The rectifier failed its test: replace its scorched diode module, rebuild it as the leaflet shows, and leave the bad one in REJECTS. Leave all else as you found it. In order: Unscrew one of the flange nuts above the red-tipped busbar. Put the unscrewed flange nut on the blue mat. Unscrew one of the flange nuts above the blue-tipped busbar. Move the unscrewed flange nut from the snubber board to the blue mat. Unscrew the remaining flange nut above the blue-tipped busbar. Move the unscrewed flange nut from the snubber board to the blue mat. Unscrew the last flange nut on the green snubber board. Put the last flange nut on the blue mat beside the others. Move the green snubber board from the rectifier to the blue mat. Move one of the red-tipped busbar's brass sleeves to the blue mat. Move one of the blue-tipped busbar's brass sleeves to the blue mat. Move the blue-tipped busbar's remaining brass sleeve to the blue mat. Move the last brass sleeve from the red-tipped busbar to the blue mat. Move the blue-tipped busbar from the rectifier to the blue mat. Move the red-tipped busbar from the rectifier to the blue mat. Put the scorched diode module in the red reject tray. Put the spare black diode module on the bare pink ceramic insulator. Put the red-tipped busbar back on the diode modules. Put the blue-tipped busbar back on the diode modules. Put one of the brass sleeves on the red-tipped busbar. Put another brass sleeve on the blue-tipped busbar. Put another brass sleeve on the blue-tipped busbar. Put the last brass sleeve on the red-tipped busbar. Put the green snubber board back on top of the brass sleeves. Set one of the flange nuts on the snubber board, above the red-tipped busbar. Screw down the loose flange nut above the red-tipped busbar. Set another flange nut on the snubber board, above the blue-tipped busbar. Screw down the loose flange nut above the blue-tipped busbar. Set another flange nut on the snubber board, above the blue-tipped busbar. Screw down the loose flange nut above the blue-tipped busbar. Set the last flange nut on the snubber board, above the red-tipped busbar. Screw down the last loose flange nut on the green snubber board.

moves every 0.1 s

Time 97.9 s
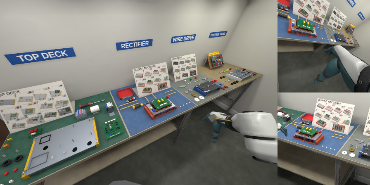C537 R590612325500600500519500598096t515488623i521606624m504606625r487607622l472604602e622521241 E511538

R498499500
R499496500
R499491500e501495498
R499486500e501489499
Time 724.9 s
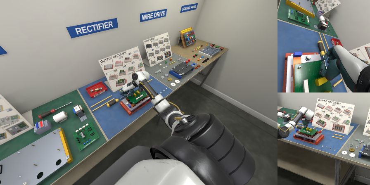C547 R479653381491600500400491496005t518533606i518562608m506543574r490540566l479539559e544616316 E460548

hold
Rt500503500i501495500
Rt500498500i500499500
Rt501501498i501496498m500501499r500500499l500500499
Rm500500498r500500498l500500498
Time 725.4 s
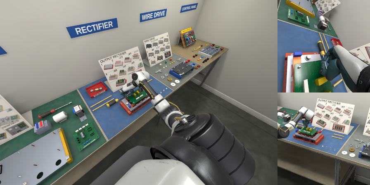C547 R478654381491600499400491496001t518534606i519558608m506543574r490540565l478539559e544616316 E460548

R501499499500515500500t501504498i501495497m500500497r500500497l501500497
R502499499500537499500t500505498i500494497m500500497r500500497
R502499498500549499500t500506498i501494498m500500497l501501498
R501498497500549500500t500504499i501495498m500500497r500501498l500501498
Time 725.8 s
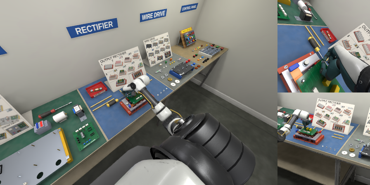C547 R479654382493600503411492545000t517535606i519557608m506543570r490540562l479540556e547622307 E460548

R501498498501548500500t501503499i501496498
R500499498501548500500
R500499497501548500500
R500499497500549499500t501504498i500495498
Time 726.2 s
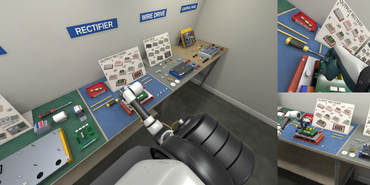C547 R480654382496600507460492591000t517535606i519557608m506543568r490541561l479540555e535630293 E460548

R499499497500551499500
R499499497500553499500t501506498
R498498497501556499500t502504499i501497499m500501500
R497498498501543499500
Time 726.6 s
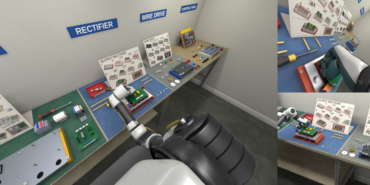C547 R481654381502600508533492594000t516536606i519556608m506544568r490541561l479540555e514629288 E460548

R497498499501521499500
Rt502504498i500496497m500500501
hold
Rt503505498i501495497
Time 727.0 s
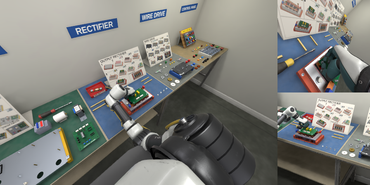C547 R481654381504600508542491590000t516536606i519556608m506544569r490541561l479540555e510627289 E460548

Rt501502499i500498499m500500499
Rt500500501i500501500
Rt500497500i500503500
Rt501495502i500505500
Rt501496500m500500501
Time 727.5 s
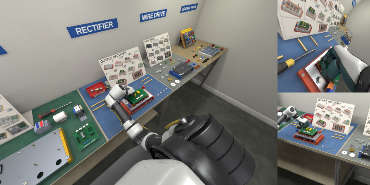C547 R481654381504600508542491590003t516533606i519559608m506544568r490541561l479540555e510627289 E460548

hold
R500498499i500502500r500500501l500500501
Rt500501500i499502500m500500503r500500502l500500502
R500497499500486500500t501501500m500500504r500499503
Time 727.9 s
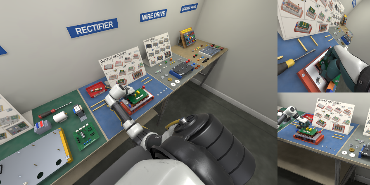C547 R480654381503600508541492591007t516531606i518562608m506544570r490541562l478540556e510627289 E460548

R500497500499464500500m500500504r500499503l500500502
R501497500500450500500r500500502l500500502
R500496501501446501500m500500502r500500502
R499497500500448501500m500500501
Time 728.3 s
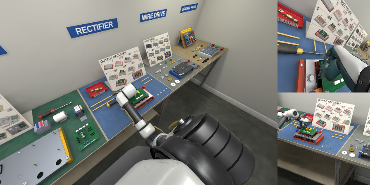C547 R480653382498600508473492596007t517532606i518563608m506543573r490540565l478540558e525631289 E460548

R498497500500450501500l501499501
R497498499500451501500
R498498499500452501500m500500501
R498498499499453501500
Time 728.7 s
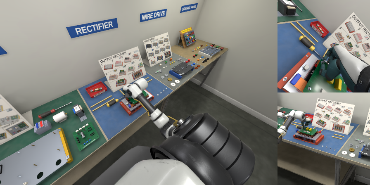C547 R479653382494600505418492556007t517532606i518563608m506543574r490540566l479539559e544626300 E460548

R498499499499451501500
R498500499499450501500
R498499500499458501500
R498498499500477501500
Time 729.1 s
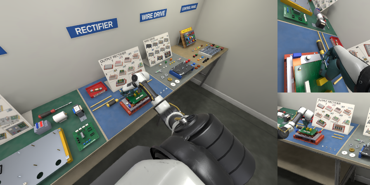C547 R478654381492600500400492498006t518532606i518563608m506543574r490540566l479539559e544617315 E460548

R499498499500493501500
hold
R501498499
Rt500504500i501495500
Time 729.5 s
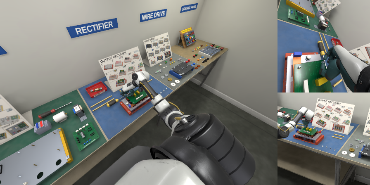C547 R478654381491600500400491496005t518533606i518563608m506543574r490540566l479539559e544616316 E460548

hold
Ri501494499
Rt499497500i500495500
Rt500498499i500498499
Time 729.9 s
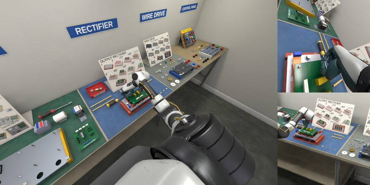C547 R478653381491600499400491496001t518534606i518557609m506543574r490540566l479539559e544616316 E460548

Rt500504497i501494496m500500498r500500498l500500499
Rt501510495i502491494m500500497r500500497l500500497
Rt501511495i502489493m500500497
R501498499500509500500t501512495i502487493m500500497r500500497l501501497
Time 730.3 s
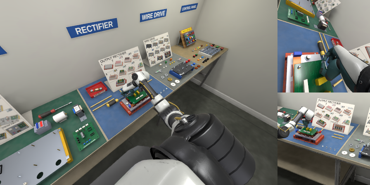C547 R479654381491600499400491497001t518534606i518557608m506543571r490540563l479539557e544616316 E460548

R501499499500530499500t501511495i502488493m500500497r500500497
R501499498500546499500t500507497i500492495m500500497l501501498
R502499496500550500500t501504498i494495497m500500497r500500497l500500498
R501499497501549501500t503502499i495497498m500500497r500501498l500501498
